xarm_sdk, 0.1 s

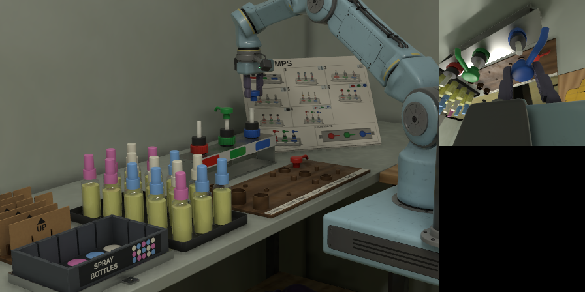R 707 -179 990, 0 0 -100, -13 -99 0, 32. Base. Camera -595 1309 1298, 67 -71 -22, -73 -69 -2
arm.set_servo_cartesian([706.8, -178.7, 990.4, 179.7, 0.1, -7.2])
arm.set_gripper_position(376)
base.move(0.0, 0.0, 0.0)

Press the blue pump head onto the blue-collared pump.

arm.set_servo_cartesian([713.3, -178.9, 991.3, 179.7, 0.0, -5.6])
arm.set_gripper_position(262)
base.move(0.1, 0.1, 0.0)
